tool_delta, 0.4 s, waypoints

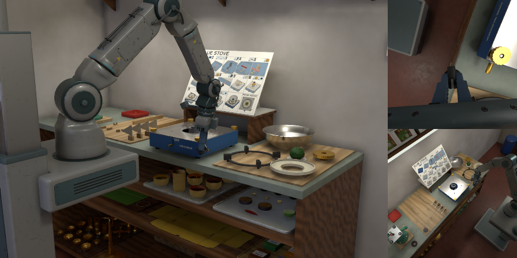R 30 432 1532, -10 99 5, 29 -1 96, 13. Base. Camera 508, 0 23 97, 100 0 0

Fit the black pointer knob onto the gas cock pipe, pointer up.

R610495531504485423487 B500500500
